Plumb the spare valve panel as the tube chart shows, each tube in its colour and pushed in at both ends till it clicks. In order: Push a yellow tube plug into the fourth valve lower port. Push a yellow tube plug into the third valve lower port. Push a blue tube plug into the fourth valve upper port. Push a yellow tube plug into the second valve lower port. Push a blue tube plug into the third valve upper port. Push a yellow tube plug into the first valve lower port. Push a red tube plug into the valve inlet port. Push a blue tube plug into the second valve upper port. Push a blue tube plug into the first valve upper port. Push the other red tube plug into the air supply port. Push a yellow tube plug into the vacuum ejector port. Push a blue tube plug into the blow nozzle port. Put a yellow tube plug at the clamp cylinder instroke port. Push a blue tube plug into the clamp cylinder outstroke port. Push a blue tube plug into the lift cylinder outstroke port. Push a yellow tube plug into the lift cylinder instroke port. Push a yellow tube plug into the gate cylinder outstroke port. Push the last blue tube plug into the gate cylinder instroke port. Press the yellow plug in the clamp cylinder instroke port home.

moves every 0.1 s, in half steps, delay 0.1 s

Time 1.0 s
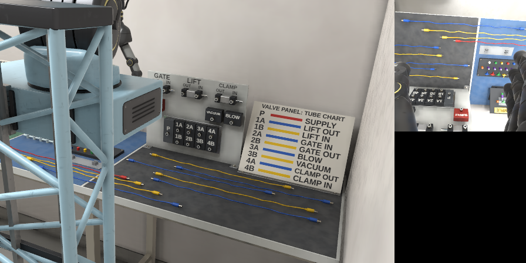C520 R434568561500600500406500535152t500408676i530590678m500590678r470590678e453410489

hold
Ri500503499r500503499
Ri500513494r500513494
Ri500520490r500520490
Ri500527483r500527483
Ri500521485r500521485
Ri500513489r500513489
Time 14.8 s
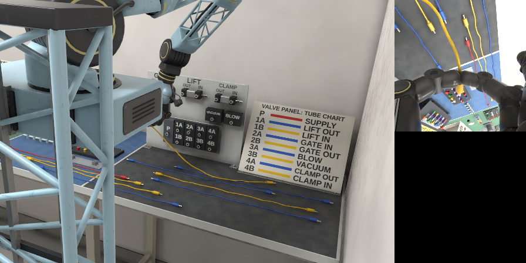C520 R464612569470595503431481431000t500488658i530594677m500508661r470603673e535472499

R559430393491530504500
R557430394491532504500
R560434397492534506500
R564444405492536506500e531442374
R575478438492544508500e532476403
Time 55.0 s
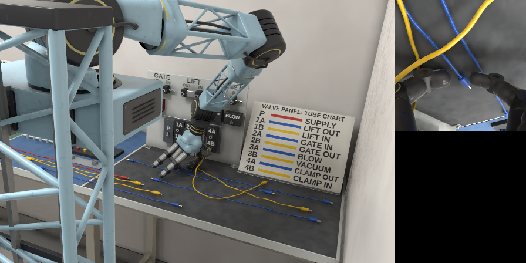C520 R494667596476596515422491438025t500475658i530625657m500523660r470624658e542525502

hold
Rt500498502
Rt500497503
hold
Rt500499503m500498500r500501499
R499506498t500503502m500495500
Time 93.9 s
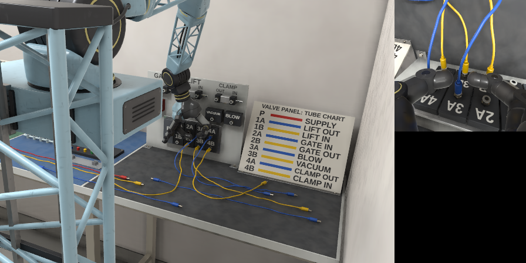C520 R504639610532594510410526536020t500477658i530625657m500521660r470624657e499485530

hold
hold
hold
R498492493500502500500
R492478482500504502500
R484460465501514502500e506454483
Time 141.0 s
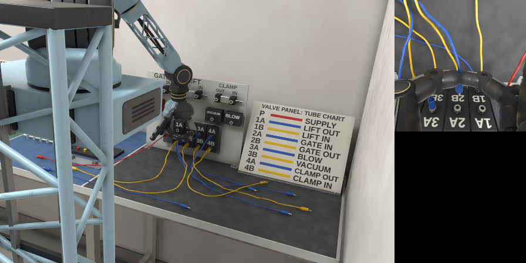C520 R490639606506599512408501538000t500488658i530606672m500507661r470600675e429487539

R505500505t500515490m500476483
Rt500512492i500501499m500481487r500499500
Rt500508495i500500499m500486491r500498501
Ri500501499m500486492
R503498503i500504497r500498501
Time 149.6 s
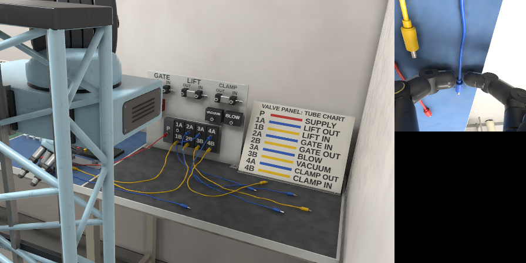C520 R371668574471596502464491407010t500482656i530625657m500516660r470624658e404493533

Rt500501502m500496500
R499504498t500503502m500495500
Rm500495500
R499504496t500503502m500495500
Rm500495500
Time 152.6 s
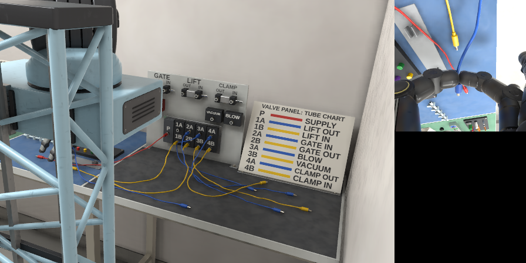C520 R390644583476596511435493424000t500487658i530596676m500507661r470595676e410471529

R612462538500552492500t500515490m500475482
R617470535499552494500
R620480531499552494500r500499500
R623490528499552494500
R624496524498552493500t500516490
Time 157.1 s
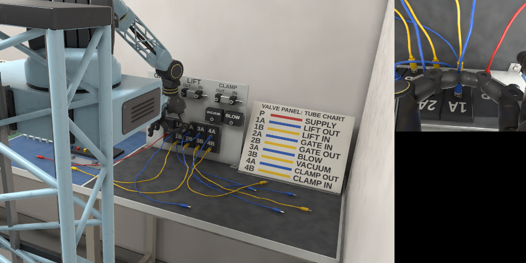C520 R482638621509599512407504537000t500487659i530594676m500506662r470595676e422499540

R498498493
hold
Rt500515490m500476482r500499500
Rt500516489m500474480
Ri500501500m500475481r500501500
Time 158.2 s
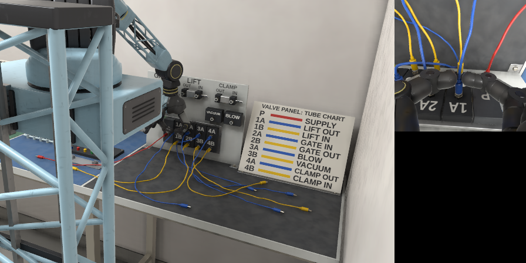C520 R482638620510599513407504537011t500481657i530617663m500515659r470615665e421498539

Rt500499500
Rr500503497
Rr500503497
Rr500503497
Rr500503497
R500496498r500503497
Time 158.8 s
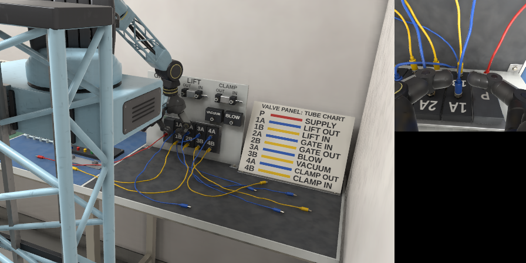C520 R482638620510599513407504537020t500477658i530625657m500521660r470619662e421498539

R495484486500498500500r500503497
R488468472500494500500r500503497
R470450454502482500500r500503497
R452442443504470501500e486394472
R417460451503460503500e485404470
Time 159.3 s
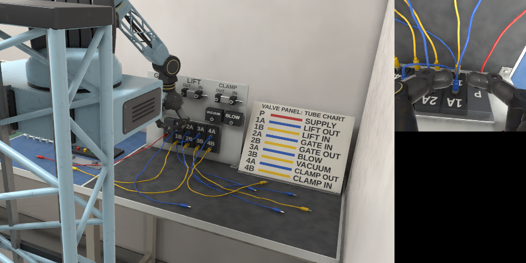C520 R478631613508599515404504529020t500477658i530625657m500521660r470616664e418489537

R387488466501456502500e478436474
R366512482501458502500e468464478
R363518487501460502500e469478482
R365518488501460504500e471488485
R367516490502458507500e472492487
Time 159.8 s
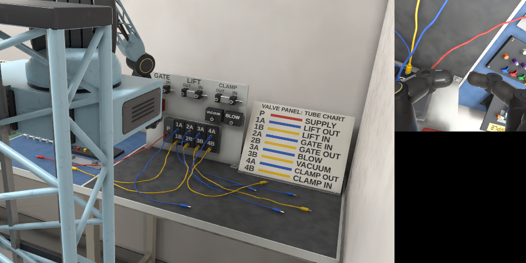C520 R448630606500598519400501493020t500477658i530625657m500520660r470616665e412473531

R367518490502458507500e474496489
R367520490503460505500e475500492
R367520490501460504500r500506495e475506492
R367520490501460506500e471512491
R367520490501460506500e469516492
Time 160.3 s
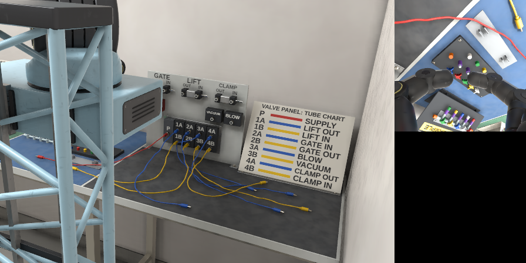C520 R414635604489598518410498457020t500477658i530625657m500520660r470617664e405472528

R368518491501460506500r500505496
R367516490501458506500r500505496
R368518491501458506500r500505496
R365520490501460506500r500504496
R368524491501460506500
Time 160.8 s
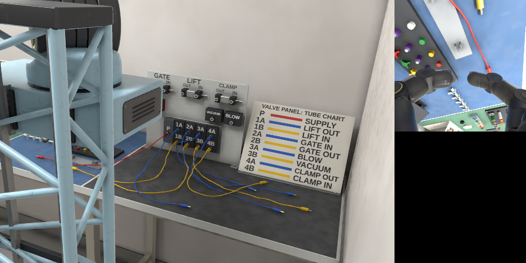C520 R380640602479597512431494428020t500477658i530625657m500520660r470623659e394478525

R383540490499458506500r500503497
R403556493499456506500e486574509
R441562496499466506500r500505496e504572517
R475554500501478504500
R496530501501490502500r500502498
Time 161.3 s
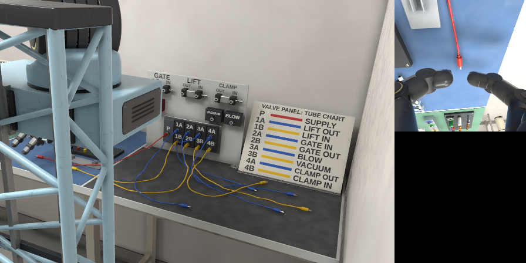C520 R355652600473596502459491409020t500477658i530625657m500520660r470624658e387494525

R500510498501496502500
hold
hold
R502500500
hold
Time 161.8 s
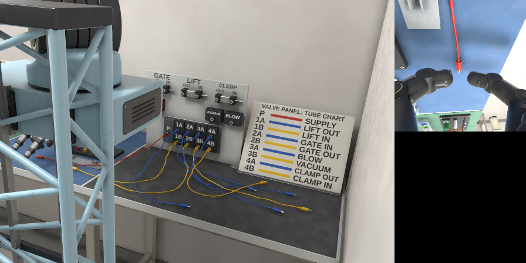C520 R355654600472596502462491408020t500477658i530625657m500520660r470625657e388498526

R498512500500496500500
R496534499498492500500t500503499i500499501m500495498r500498502
R497554497498488500500t500501500i500500499m500499500r500499500
R497560497500490500500t500502500i500499500m500497499r500499501
R498550500500492500500t500506498i500497503m500491496r500496504
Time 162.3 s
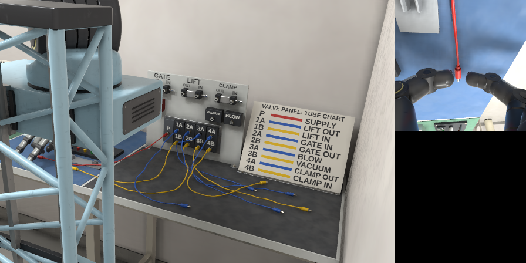C520 R354662599472596499468490406016t500479657i530623659m500518659r470623658e388505527

R500536500t500499500i500503497m500500501r500501499
R502520500t500503499i500503497m500496499r500498501
Rt500499501i500504496m500504502r500503497
Rt500498503
Rt500497503
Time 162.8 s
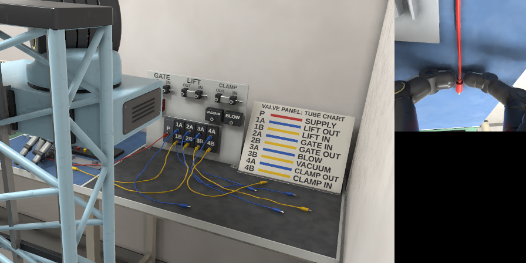C520 R354668599472596499470490405010t500482656i530624658m500515659r470623658e388513528

Rt500497503m500502501
Rt500501503m500497501
R500504498t500503502m500496501
Rt500503502m500495500
R501504496t500503501m500495500
Rt500503501m500495500
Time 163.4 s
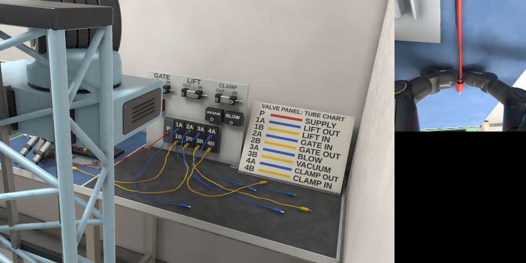C520 R354668600472596499470491405006t500484657i530625657m500514660r470624657e388512528

Rt500503501m500495500
Rt500503501m500495500
Rt500503501m500495500
R499500496t500499500m500494499
R499494496t500505497i500497503m500490494r500497502
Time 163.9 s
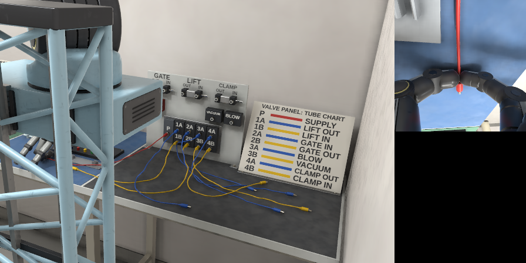C520 R355668600472596499470490405000t500487658i530625657m500508661r470624657e388512528

R499482498t500511493i500494506m500482487r500493506
R500466500t500514492i500493506m500479485r500492506
R502454500t500511494i500492506m500484489r500492506
R500446498t500508496i500492506m500488492r500492506e503448497
R500452500i500492506r500492505
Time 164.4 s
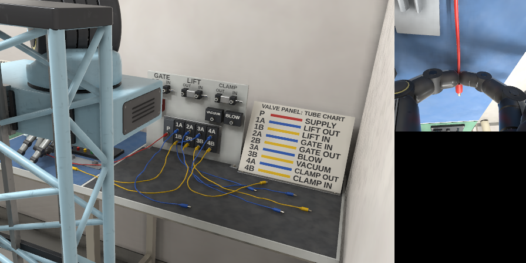C520 R354662599472596499470490405000t500487658i530617663m500507661r470616663e388507527

R500472500i500492505r500492505
Ri500492505r500492505
Ri500492505r500493504
Ri500492505r500493504
Rr500493504
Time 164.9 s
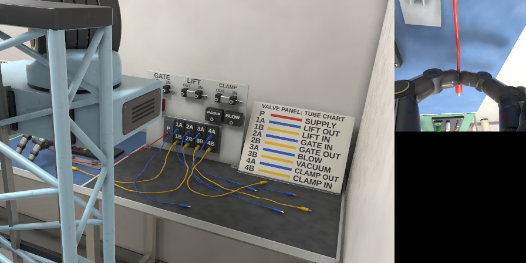C520 R354656599472596499470490405000t500487658i530605671m500507661r470604671e388501527

R512494501500506500500r500494503
R530488503500516500500r500494503
R556476507500528498500
R584464512499542498500t500509495m500486491
R603454515499552498500t500510494m500484489
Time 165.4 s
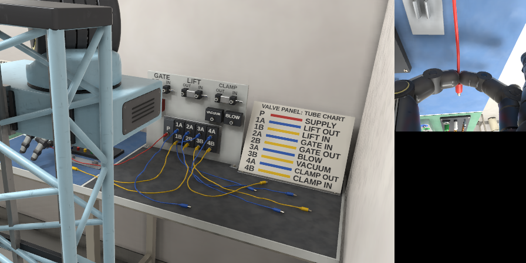C520 R360654600472596502460490409000t500487658i530599675m500507661r470595676e390497527

R616452516497558497500t500512493m500482487
R617450516497560495500t500513492m500480485
R617450516497562495500t500514491m500477484e525446498
R616450516497560497500t500515490m500475482
R619450517497560497500
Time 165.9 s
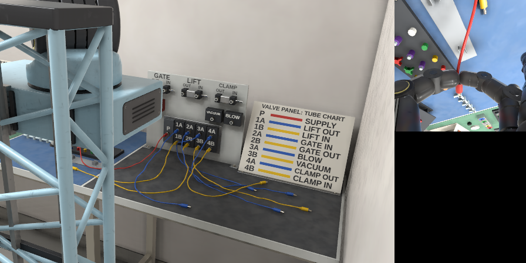C520 R388641604479597513421491440000t500487658i530599675m500507661r470595676e397481527

R619450519495560497500t500516490
R615450518495560497500
R617452516495560497500
R619450517497562497500
R619450519496560499500
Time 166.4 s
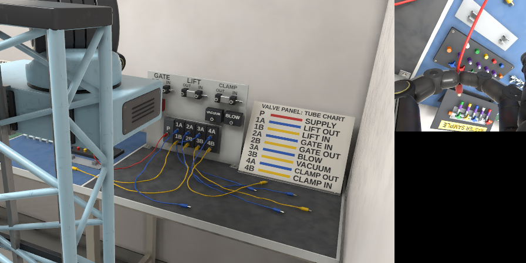C520 R418629609489598518401491489000t500487658i530599675m500507661r470595676e401473526

R615452520496558499500
R606464528496550499500e516510512
R587480542496538499500e522526520
R564494551498524500500
R541506553
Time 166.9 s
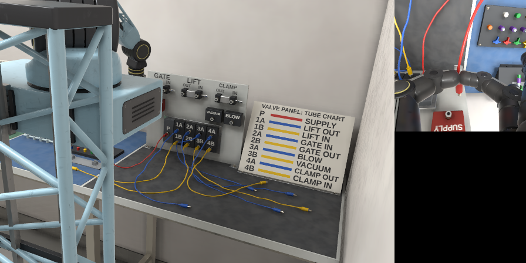C520 R446618615498598518407491536000t500487658i530599675m500507661r470595676e405473528

R524508539
R510504519500500498500t500513492i500499500m500479486r500499501
Rt500510495i500498501m500484490r500496502
Rt500508496i500498501m500487492r500497501
R500500500502500500500t500508495i500498501r500499500
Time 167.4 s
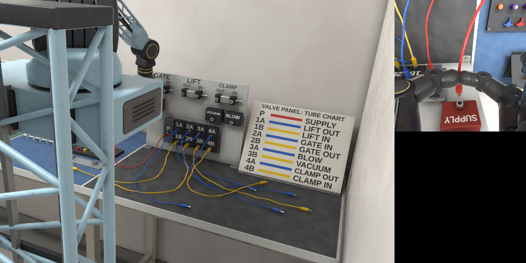C520 R452619623499598518409492540000t500487659i530598675m500507662r470594677e408480532

Ri500499500m500486491r500502499
hold
Ri500499500
R501498504i500498500
R507494514
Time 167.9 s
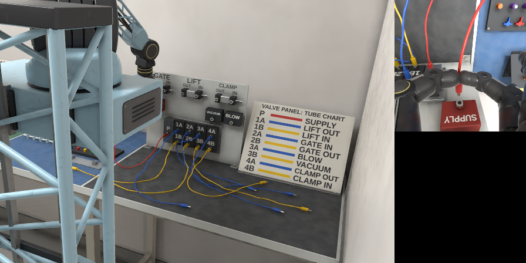C520 R452619623499598518409492540000t500487659i530596676m500507662r470593677e408480532

R509492521
R509496521500498502500r500501500
R506500516
R507504514
R503502511
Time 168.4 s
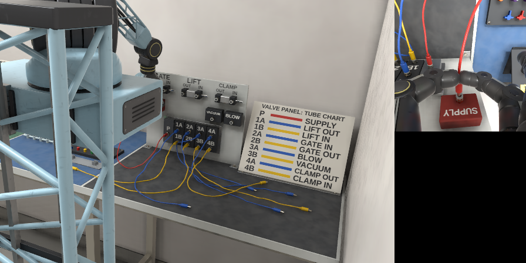C520 R453619628498598518409491539000t500487659i530594676m500507662r470595677e411482533

R504500509
hold
R504498507t500510494m500484489
Rt500511493m500481488
Rt500513492m500479486
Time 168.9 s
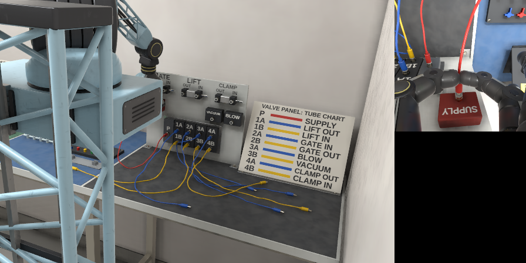C520 R454619630498598518409491539000t500487659i530594676m500507662r470595677e411484534

Rt500514491m500477484
Rt500516490m500475482
Rt500516489m500474481
R505498505
R507496512t500516489
R510496519
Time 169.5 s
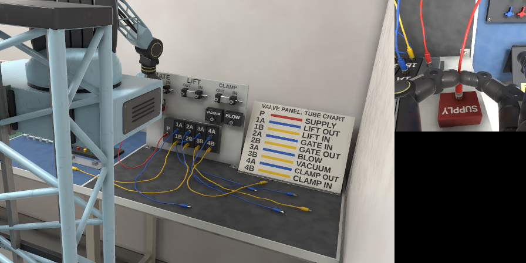C520 R454619630498598518409491539000t500487659i530594676m500507662r470595677e412484534

R511496521
R513498522
R510498517
R508496510
R502496499
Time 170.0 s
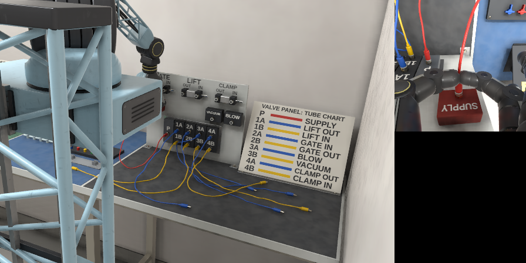C520 R454619632498598518409491539000t500487659i530594676m500507662r470595677e413486535

R499496494
hold
R501498496
hold
hold
Rt500514490i500503499m500477483r500503498
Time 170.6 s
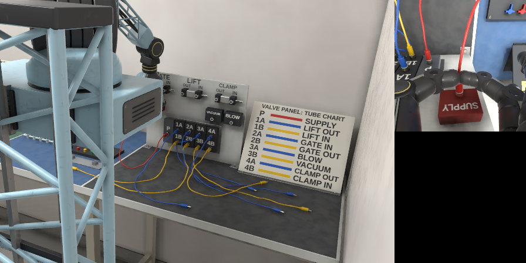C520 R455618631498598518409491540000t500488659i530594676m500507662r470595677e412484534

Rt500505495i500515493m500491491r500514492
Rt500494499i500518490m500507497r500524486
Rt500490500i500521487m500513498r500521487
Rt500488501i500516489m500514499r500515488
Rt500493500i500512490m500509501
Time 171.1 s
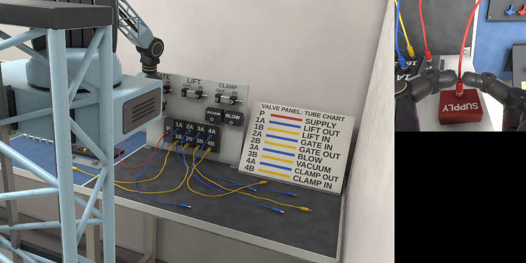C520 R454618631498598518409491539010t500482658i530617664m500515659r470618663e412484534

Rm500503501r500505496
Rt500500499
Rm500499500r500505496
Rr500504496
R502500500r500503497
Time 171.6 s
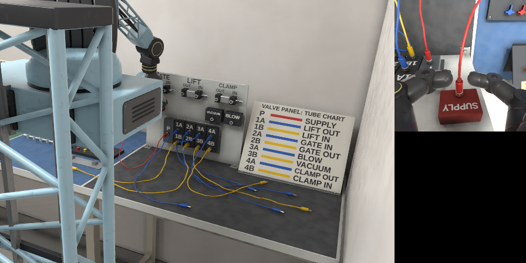C520 R454618631498598518409491539020t500477657i530625657m500521660r470622659e412484534

hold
R498492493
R491478479500502500500
R489460460500508498500
R492444438502518499500
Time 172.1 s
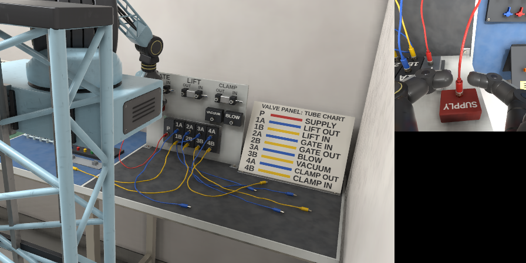C520 R454616628498598518409491540020t500477657i530625657m500520660r470625657e411482533

R518454426502526499500
R558482422500532500500e501448480
R597512425498532500500
R611524432500532500500
R613528435500530498500
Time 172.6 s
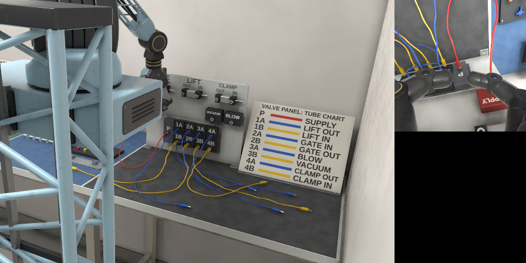C520 R466610610504598520421491561020t500477657i530625656m500520660r470625657e408468527

R609528434500530498500
R611530434500528498500
R612530437500528498500
R612528437500530498500
R611528434500530498500
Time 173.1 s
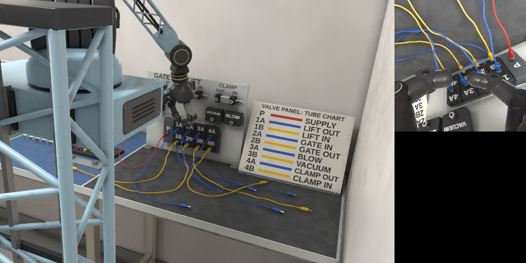C520 R494618594510598519439491579020t500477657i530625656m500520660r470625657e421468531

R610528436500530498500e568508517
R613530435500528498500e572514518
R613528435500528498500
R611530434500530498500
R610528436501530496500
